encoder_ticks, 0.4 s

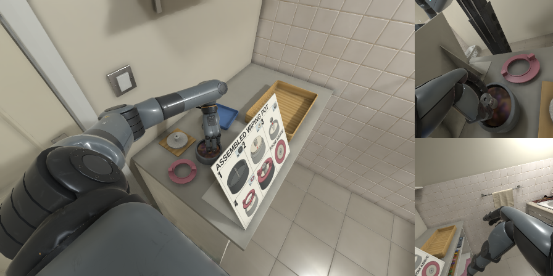R joints -21 49 32 127 -105 49 -135, 485 -295 379, 45 65 -61, 88 -44 18, 96, tips 17 -13 122, 29 106 123, 6 107 125, -18 107 121. L joints 35 53 -36 71 96 -99 -115, 510 348 79, 2 0 -100, 64 77 1, 36, tips 16 -21 123, 26 -73 125, 6 -73 124, -13 -41 66. Torso joints 744. Base. Head 38 49. Camera 112 47 695, 51 40 -76, 61 -79 0
1806,2611,2413,3492,850,2601,507,96,17,-13,122,29,106,123,6,107,125,-18,107,121,2449,2648,1641,2860,3141,920,740,36,16,-21,123,26,-73,125,6,-73,124,-13,-41,66,744,0,0,2048,2478,2610

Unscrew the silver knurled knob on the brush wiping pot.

1805,2611,2414,3493,851,2602,507,96,17,-13,122,29,106,124,6,107,125,-18,107,121,2448,2647,1640,2860,3139,921,742,34,17,-23,123,26,-71,125,6,-71,124,-13,-41,65,744,0,0,2048,2478,2610
